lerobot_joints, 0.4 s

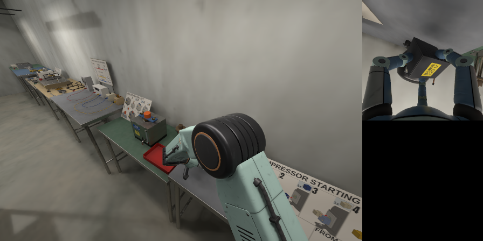R joints -24 34 103 -70 59 50, 532 38 112, 38 -67 -64, 89 46 4, 56, tips 0 -30 144, 34 18 146, -34 18 146. Torso joints 278. Base. Camera 61 201 699, 83 -8 -55, -10 -99 0
{"j1.pos": -24.3, "j2.pos": 34.0, "j3.pos": 103.3, "j4.pos": -70.1, "j5.pos": 58.5, "j6.pos": 49.9, "grip.pos": 39, "thumb_x.pos": 0.0, "thumb_y.pos": -30.4, "thumb_z.pos": 144.1, "index_x.pos": 33.9, "index_y.pos": 18.2, "index_z.pos": 146.0, "middle_x.pos": -34.2, "middle_y.pos": 18.3, "middle_z.pos": 146.0, "t1.pos": 278.0, "forward.pos": 0.0, "left.pos": 0.0, "turn_left.pos": 0.0}

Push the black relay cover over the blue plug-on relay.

{"j1.pos": -24.7, "j2.pos": 30.6, "j3.pos": 112.9, "j4.pos": -83.5, "j5.pos": 58.7, "j6.pos": 26.0, "grip.pos": 29, "thumb_x.pos": 0.0, "thumb_y.pos": -14.4, "thumb_z.pos": 138.1, "index_x.pos": -11.1, "index_y.pos": 4.2, "index_z.pos": 122.0, "middle_x.pos": 10.9, "middle_y.pos": 3.3, "middle_z.pos": 122.0, "t1.pos": 278.0, "forward.pos": -0.1, "left.pos": 0.1, "turn_left.pos": 0.0}
